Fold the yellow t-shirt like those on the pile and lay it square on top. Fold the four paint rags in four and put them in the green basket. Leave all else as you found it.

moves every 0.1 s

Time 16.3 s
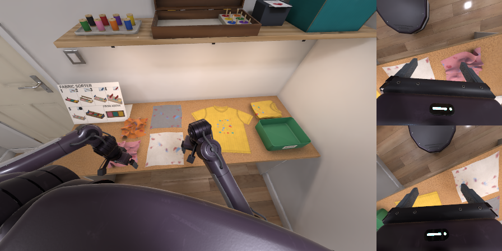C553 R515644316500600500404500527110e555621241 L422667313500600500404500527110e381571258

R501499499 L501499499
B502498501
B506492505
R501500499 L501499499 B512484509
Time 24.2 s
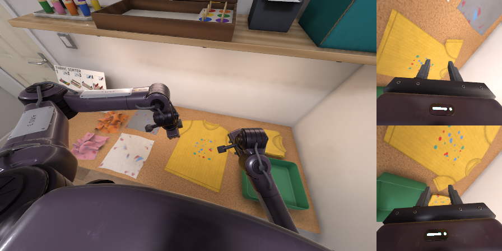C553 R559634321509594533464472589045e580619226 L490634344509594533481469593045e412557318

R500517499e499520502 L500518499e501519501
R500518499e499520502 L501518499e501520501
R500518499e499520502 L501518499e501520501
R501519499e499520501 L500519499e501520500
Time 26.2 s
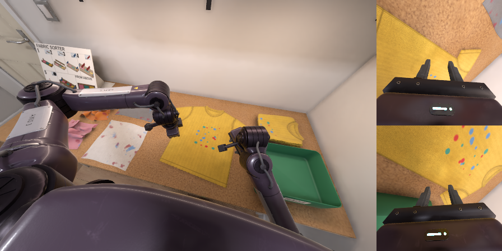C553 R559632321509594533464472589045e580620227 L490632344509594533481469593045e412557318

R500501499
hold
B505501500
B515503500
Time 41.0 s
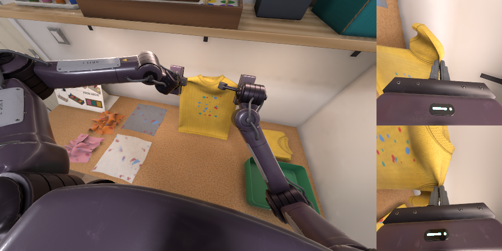C553 R565589376522549584514413547003e580610261 L499589394522549584515413547003e410539316

R497473506511500496500 L497472504510499496500e492496493
R498474506510499497500 L497475503509499497500e493497493
R498477505509499497500 L497477503509500497500
R498481504507500498500 L498481502508500498500
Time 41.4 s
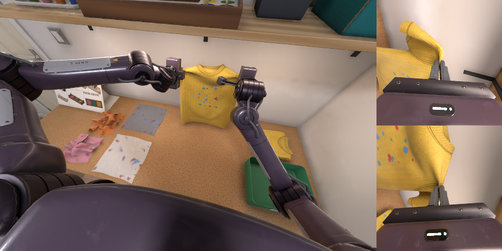C553 R564579379524536590509407534003e582608264 L497579396524536590510407534003e406537313

R499485503505500498500 L499484502506500498500
R500489501504500499500 L500489501504500499500
R501494500503500499500 L500493500502500499500
R500497499
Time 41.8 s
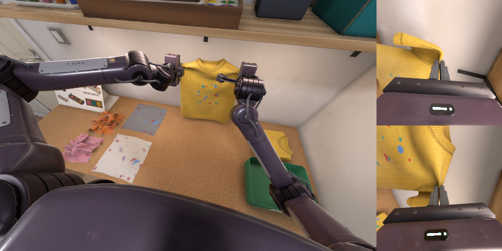C553 R564575380524531592507405530003e583607265 L497575397524531592508405530003e404537312

L501498498501500500500
R501498498
hold
hold
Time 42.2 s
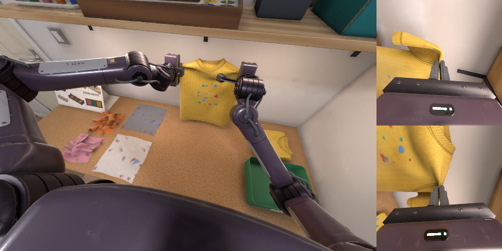C553 R564575380524531592507405530003e583607265 L497575397524531592508405530003e404537312

hold
R501499498
L502498498
hold
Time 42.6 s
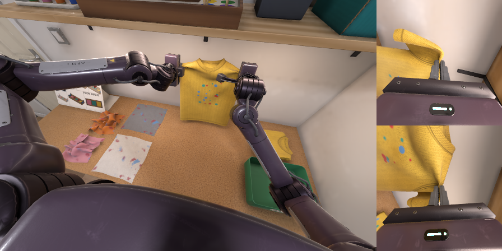C553 R564575380524531592507405530003e583607265 L497575397524531592508405530003e404537312

hold
hold
hold
hold
